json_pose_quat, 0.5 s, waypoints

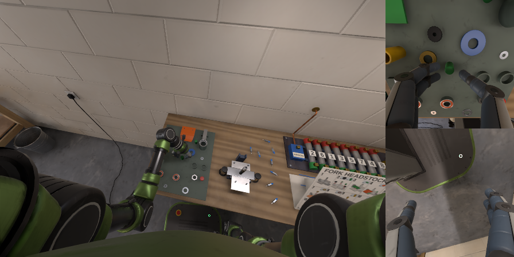R 32 -206 538, 8 -3 -100, 95 -29 9, 126, tips 0 -75 146, 12 74 147, -12 74 147. L 435 100 873, 0 0 -100, -21 -98 0, 35, tips 0 26 145, 12 -26 146, -12 -25 147. Base. Camera 101 6 1726, 53 4 -84, 8 -100 0
{"right": {"position": [0.032, -0.206, 0.538], "rotation": [0.036, 0.804, 0.593, 0.026], "gripper": 0.126, "thumb": [0.000, -0.075, 0.146], "index": [0.012, 0.074, 0.147], "middle": [-0.012, 0.074, 0.147]}, "left": {"position": [0.435, 0.100, 0.873], "rotation": [0.000, 0.995, -0.105, 0.000], "gripper": 0.035, "thumb": [0.000, 0.026, 0.145], "index": [0.012, -0.026, 0.146], "middle": [-0.012, -0.025, 0.147]}, "base": [0.000, 0.000, 0.000]}

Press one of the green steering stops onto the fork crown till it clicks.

{"left": {"position": [0.435, 0.100, 0.857], "rotation": [-0.002, 0.994, -0.105, 0.002], "gripper": 0.030, "thumb": [0.000, 0.025, 0.145], "index": [0.012, -0.023, 0.147]}}
